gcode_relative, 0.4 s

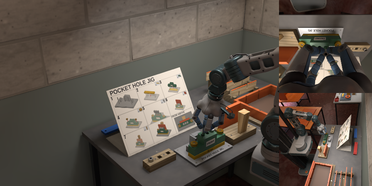R 363 196 146, 25 -4 -97, 76 62 18, 16, tips 0 -17 156, 18 0 157, 0 18 157, -16 0 156. Base. Camera -401 1237 926, 67 -60 -44, -68 -73 -4

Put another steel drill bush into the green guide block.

G91 G1 X7.4 Y-0.2 Z-22.6 A0.0 B0.0 C0.0 S0.8
